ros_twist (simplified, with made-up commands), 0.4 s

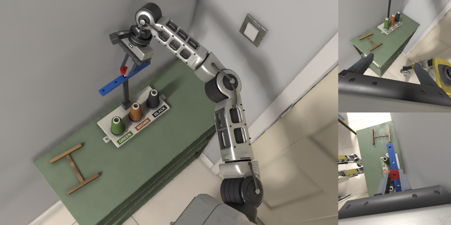R 493 -487 304, 22 36 -91, 87 -50 1, 24. L 409 73 278, -5 -79 -62, -100 3 4, 110. Camera 270 7 1179, 4 -41 -91, -94 -31 10

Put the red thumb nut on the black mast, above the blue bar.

right_twist: {linear: {x: 0.001, y: -0.001, z: -0.010}, angular: {x: 0.00, y: 0.00, z: 0.00}}
right_gripper: {position: 0.016}
left_twist: {linear: {x: 0.000, y: 0.000, z: 0.000}, angular: {x: 0.00, y: 0.00, z: 0.00}}
left_gripper: {position: 0.110}
